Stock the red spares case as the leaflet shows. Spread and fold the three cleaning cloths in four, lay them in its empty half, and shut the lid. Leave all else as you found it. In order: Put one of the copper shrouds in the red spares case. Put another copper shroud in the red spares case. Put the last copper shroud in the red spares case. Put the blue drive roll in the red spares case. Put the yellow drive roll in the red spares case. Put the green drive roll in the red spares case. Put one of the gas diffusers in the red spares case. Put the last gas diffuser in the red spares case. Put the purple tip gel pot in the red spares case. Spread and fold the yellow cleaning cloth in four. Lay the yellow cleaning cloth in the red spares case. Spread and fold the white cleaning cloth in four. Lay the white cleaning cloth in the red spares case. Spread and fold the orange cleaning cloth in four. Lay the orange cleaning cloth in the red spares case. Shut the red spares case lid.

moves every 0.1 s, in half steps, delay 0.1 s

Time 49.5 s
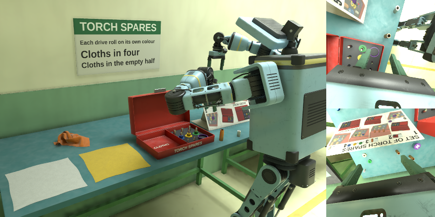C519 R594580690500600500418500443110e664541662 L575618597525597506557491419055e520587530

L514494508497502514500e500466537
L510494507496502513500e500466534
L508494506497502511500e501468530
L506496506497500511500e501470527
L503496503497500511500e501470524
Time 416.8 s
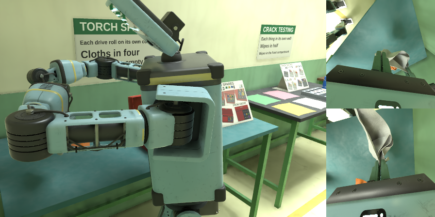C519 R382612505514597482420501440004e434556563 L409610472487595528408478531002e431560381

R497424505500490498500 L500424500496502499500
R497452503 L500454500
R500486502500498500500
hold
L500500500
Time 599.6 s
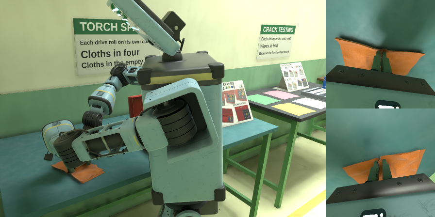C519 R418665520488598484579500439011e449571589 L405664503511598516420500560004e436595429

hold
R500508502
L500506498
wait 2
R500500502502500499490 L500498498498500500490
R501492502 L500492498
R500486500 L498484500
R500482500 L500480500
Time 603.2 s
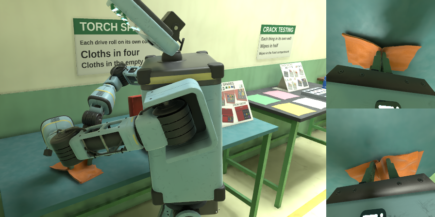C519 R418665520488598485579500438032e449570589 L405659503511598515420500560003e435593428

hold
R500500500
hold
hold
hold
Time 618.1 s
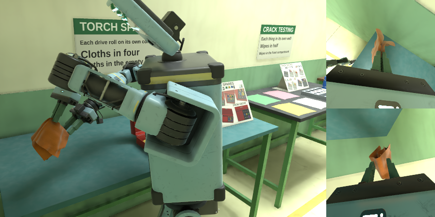C519 R406613495449552431581501441029e463568602 L400596482467580450417500556003e435538436

R500500500500500500496
hold
R500500500500500500496
hold
R500500500500500500496
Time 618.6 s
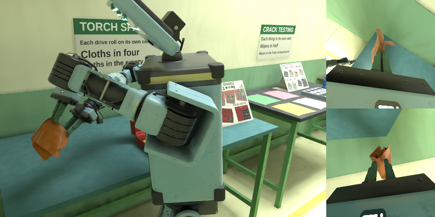C519 R406613495449552431581501441021e463568602 L400596482467580450417500556003e435538436

hold
R500500500500500500496
hold
R500500500500500500497
hold
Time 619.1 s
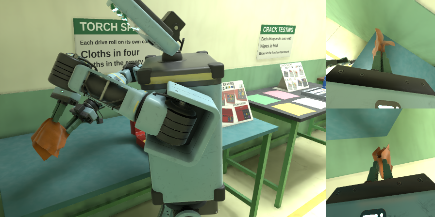C519 R406613495449552431581501441011e463568602 L400596482467580450417500556003e435538436

R500500500500500500497
hold
hold
hold
R500500500500500500497
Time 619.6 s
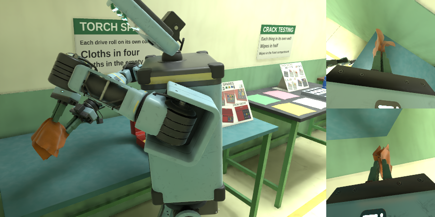C519 R406613495449552431581501441010e463568602 L400596482467580450417500556003e435538436

R500500500500500500506
hold
hold
hold
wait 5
R490490483496496501500 L491488486495496503500e504484499
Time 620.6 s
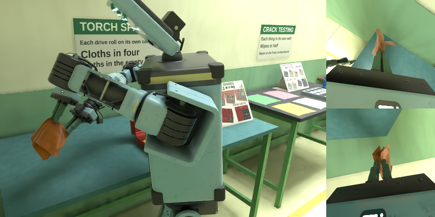C519 R406613495449552431581501441010e463568602 L400596482467580450417500556003e435538436

R477480466493492503500 L483476469493492504500e509470496
R471474458491490504500 L478470462491490504500e508472492
R471472458491490504500 L478470462491490504500e506480491
R475478459489490504500 L480474464489490504500e507482497
R473474457488490505500 L480470464486490505500e514474503
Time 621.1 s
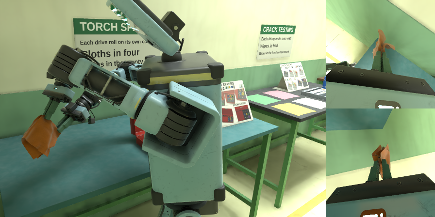C519 R400608485454545424585499447010e456566597 L395590474468575442413501549003e437533434

R473478457486490505500 L480472464486490505500e511480505
R473478457486492505500 L480472464486490505500
R478482462486492505500 L483476469487492503500
R481486467487494503500 L486482474487494503500
R483488469487494503500 L487482476486494505500
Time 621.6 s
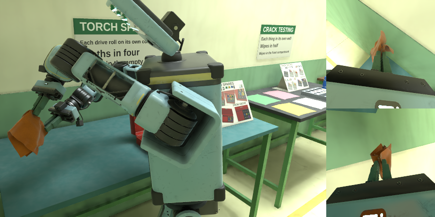C519 R393602474459534415589497455010e449566589 L390583464471567431409503542003e439529435

R483488469486494505500 L489482479486494505500
R484488472485494505500 L488484481485494505500e499510506
R486492474483496504500 L490486483483496504500e495518505
R492496484 L496494491e493516503
R497498495 L499496498496498501500
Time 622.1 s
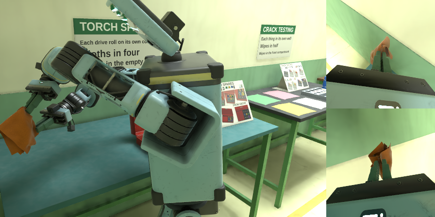C519 R389600466462520410591494460010e444572583 L386579459472555422407505537003e438531437

hold
L502502500
hold
hold
hold
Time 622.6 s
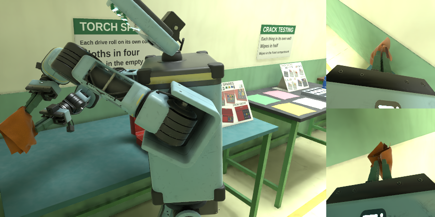C519 R388599466462520410591494460010e444573582 L387578459472555421407505536003e438532437

hold
hold
hold
hold
hold
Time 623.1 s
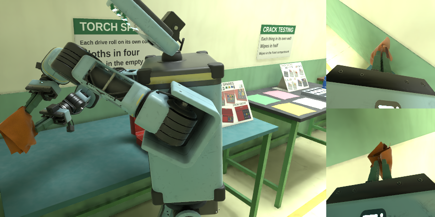C519 R388599466462520410591494460010e444573582 L387578459472555421407505536003e438532437

R500500500500500500540
R500500500500500500540
R500500500500500500540
R500500500500500500534
hold
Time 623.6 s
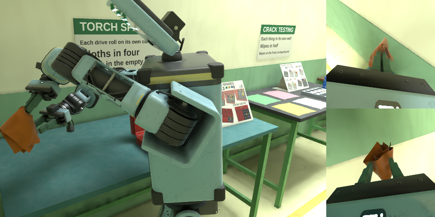C519 R388599466462520410591494460053e444573582 L387578459472555421407505536003e438532437

hold
hold
R498500501
R493500503
hold
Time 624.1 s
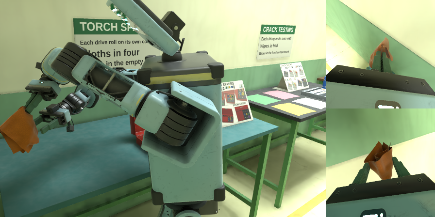C519 R388599466462520410591494460065e444573583 L387578459472555421407505536003e438532437

hold
hold
hold
hold
hold
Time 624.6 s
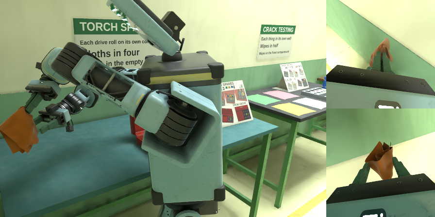C519 R388599467462520410591494460065e444572582 L387578459472555421407505536003e438532437

hold
hold
hold
hold
hold
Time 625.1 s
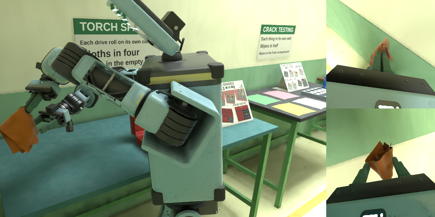C519 R388599467462520410591494460065e444572582 L387578459472555421407505536003e438532437

hold
R500500500500500500537
R496500501
R491500504
hold
hold
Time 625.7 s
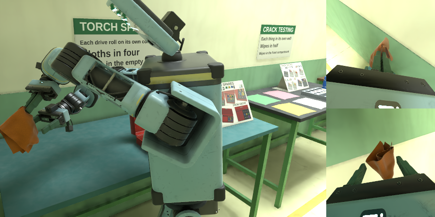C519 R387599467462520410591494460086e444571582 L387578459472555421407505536003e438532437

hold
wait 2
R501498494500488500496
R504498491500478500500
R502496492500476500500
R504502493500476500496
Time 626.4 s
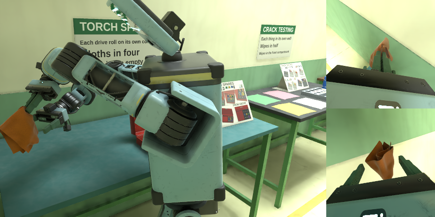C519 R387599466469519407594494467098e441562579 L387578459472555421407505536003e438532437

R501500496500484500500
R500500500500494500496
hold
R502500500500502500496
hold
